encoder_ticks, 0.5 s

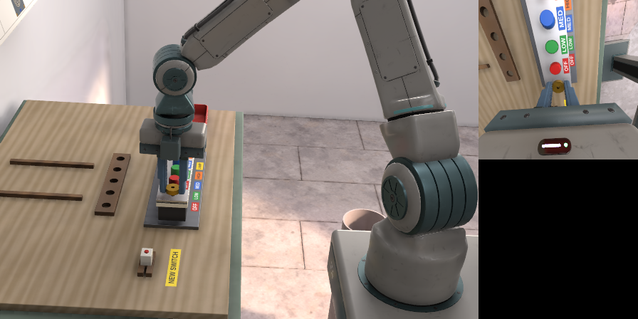R joints 70 34 54 117 -38 48 -79, 451 -203 960, 0 0 -100, -100 8 0, 23. Torso joints 545. Base. Camera 378 915 1661, -3 -87 -50, -100 1 5
2841,2440,2658,3375,1614,2594,1145,23,545,0,0,2048

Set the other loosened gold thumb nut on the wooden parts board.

2940,2545,2822,3376,1473,2687,478,0,545,0,0,2048
